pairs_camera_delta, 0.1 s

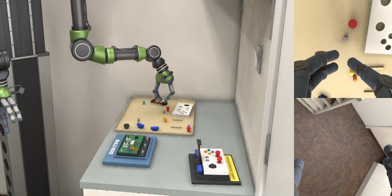R -493 94 1372, 37 92 -16, 52 -35 -78, 126, tips 0 -75 146, 12 74 147, -12 74 147. L 81 6 1900, -6 94 32, 95 15 -27, 14, tips 0 16 145, 12 -15 146, -12 -15 146. Base. Camera 1534, 0 -95 -32

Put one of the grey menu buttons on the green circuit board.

R: position x=+0 y=+0 z=+0 index index_x=+0 index_y=+0 index_z=+0 middle middle_x=+0 middle_y=+0 middle_z=+0 | L: position x=+11 y=+19 z=+36 rotation rx=+0.5 ry=-2.7 rz=-1.4 grip=+1 thumb thumb_x=+0 thumb_y=+0 thumb_z=+1 index index_x=+0 index_y=+0 index_z=+1 middle middle_x=+0 middle_y=-1 middle_z=+0
